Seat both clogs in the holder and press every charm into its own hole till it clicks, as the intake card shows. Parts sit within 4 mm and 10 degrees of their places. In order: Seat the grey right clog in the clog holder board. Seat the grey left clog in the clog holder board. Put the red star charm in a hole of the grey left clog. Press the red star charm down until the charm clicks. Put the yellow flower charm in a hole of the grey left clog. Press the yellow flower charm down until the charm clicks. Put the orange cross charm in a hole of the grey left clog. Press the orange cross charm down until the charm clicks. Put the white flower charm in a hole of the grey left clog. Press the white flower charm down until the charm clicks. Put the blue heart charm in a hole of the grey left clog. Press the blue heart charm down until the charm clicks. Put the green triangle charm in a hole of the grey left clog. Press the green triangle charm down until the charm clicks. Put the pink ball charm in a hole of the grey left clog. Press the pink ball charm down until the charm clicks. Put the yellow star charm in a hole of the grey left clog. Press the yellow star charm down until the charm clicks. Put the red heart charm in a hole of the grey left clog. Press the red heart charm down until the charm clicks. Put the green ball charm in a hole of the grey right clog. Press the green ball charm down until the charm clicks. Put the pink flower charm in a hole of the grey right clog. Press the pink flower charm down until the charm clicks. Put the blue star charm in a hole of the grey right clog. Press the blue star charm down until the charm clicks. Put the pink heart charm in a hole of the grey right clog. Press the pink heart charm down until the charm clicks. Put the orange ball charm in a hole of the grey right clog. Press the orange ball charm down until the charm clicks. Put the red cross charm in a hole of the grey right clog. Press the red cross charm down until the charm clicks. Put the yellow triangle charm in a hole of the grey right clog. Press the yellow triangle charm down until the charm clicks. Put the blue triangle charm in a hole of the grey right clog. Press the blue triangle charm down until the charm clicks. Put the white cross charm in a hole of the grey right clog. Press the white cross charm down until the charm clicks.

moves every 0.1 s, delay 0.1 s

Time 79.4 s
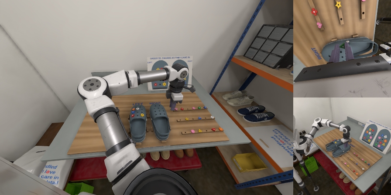C542 R536612349502600492507492401017e456556316

R449491502497500500500
R448495502497500500500
R447498502497500500500
R447501501497500500500
R448503501497500501500
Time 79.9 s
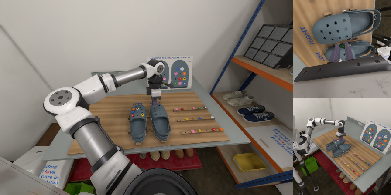C542 R509609350502599487507486401017e440557302

R452505501497500501500
R457506501497501501500
R468506501
R479504501499500500500
R491502500
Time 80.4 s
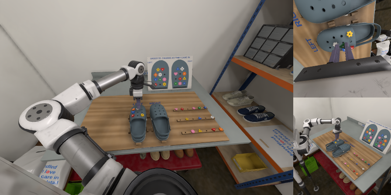C542 R487611351501598482507482402017e431561291

R497501500
hold
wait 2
R501510498
R502520496501500500500
R502521496
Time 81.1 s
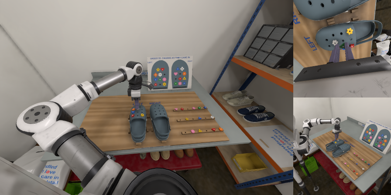C542 R486613350501598482507482402017e430562290

R501514498
R500507499
R500503500500500500510
R500502500500500500506
hold
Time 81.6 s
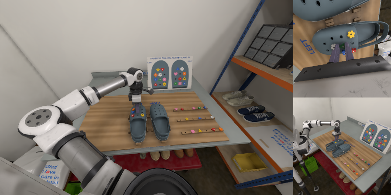C542 R486619349501599483507483402017e429565290

hold
R500502501
R500499501
R500495501
R500495501
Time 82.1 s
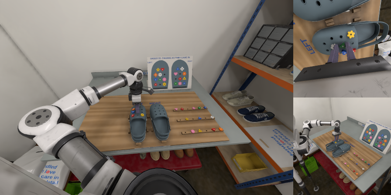C542 R486619350501599483507483402023e429565290

hold
hold
hold
R500500500500500500477
hold
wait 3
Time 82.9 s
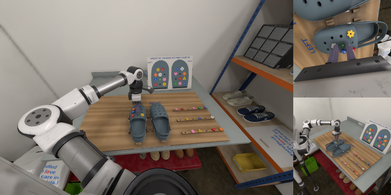C542 R486618350502599483507483402018e429564290

hold
hold
hold
R500502499
R500505496499500500500
R500509495
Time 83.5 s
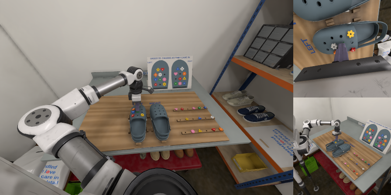C542 R486618349501599483507483402000e429564289

R500512496
R500515496
R500515496
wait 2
R500503498
R502493499498500500510
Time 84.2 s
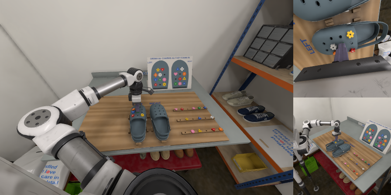C542 R486619349502599484507484402000e428565289

R515484496500500500500
R530478492502500500520
R543479487503500500500
R549483486503500500522
R552487485503500500500
